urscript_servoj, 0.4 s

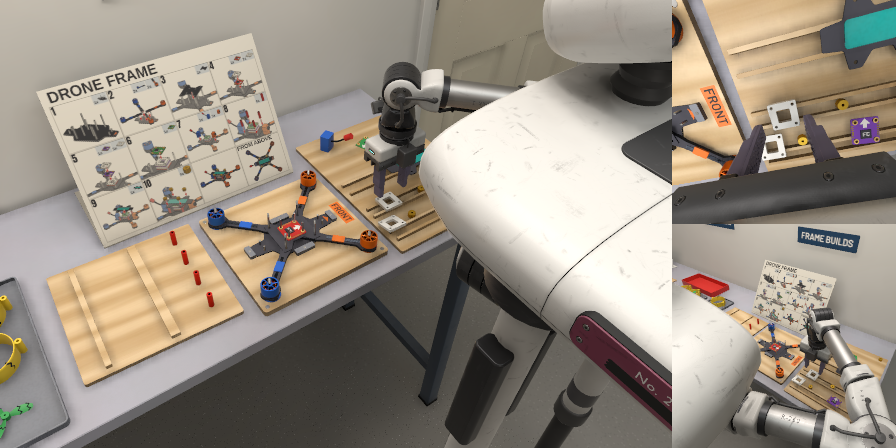R joints 80 95 -83 128 -82 93 48, 598 -101 64, -1 0 -100, 1 -100 0, 49. Torso joints 601. Base. Camera -48 486 800, 58 -41 -70, -56 -83 2
servoj([1.3997, 1.6561, -1.4473, 2.2408, -1.4243, 1.6196, 0.8384])
rq_move(141)
set_torso([0.601])
set_base([0.000, 0.000, 0.0000])

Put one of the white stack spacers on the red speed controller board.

servoj([1.4000, 1.6112, -1.5164, 2.2513, -1.5019, 1.5929, 0.8423])
